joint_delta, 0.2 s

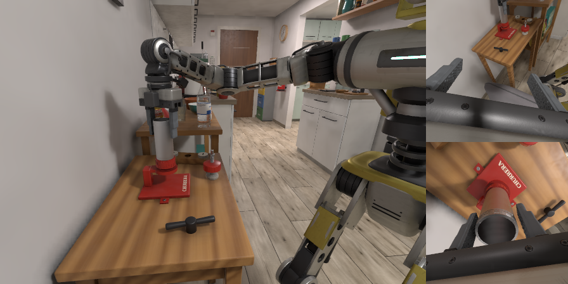R joints 67 57 -51 85 -105 107 165, 481 -377 941, 0 0 -100, -60 80 0, 63. L joints 20 57 20 124 -62 86 -51, 349 227 1117, 29 -85 -45, -91 -10 -40, 110. Torso joints 375. Base. Camera 609 168 1100, -44 -83 -33, -88 47 0

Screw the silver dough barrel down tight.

R504501494500503498406500 B500500500
